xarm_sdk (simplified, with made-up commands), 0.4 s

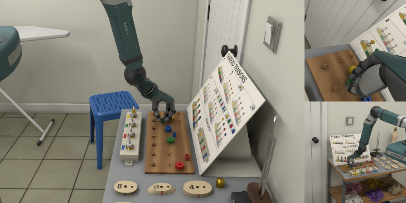R 611 97 32, 0 0 -100, 99 15 0, 9, tips 15 34 124, 21 59 126, 4 58 126. Camera 329 -836 615, 22 86 -46, 97 -25 0
arm.set_servo_cartesian([611.0, 97.1, 31.6, 179.9, -0.1, 98.4])
arm.set_gripper_position(81)
arm.move_thumb(14.8, 34.1, 124.3)
arm.move_index(21.2, 58.8, 125.9)
arm.move_middle(4.4, 57.7, 125.7)

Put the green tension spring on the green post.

arm.set_servo_cartesian([611.0, 97.2, 39.1, 179.9, 0.0, 98.3])
arm.set_gripper_position(0)
arm.move_thumb(15.7, 39.9, 122.5)
arm.move_index(20.8, 53.5, 123.8)
arm.move_middle(4.4, 55.5, 124.3)
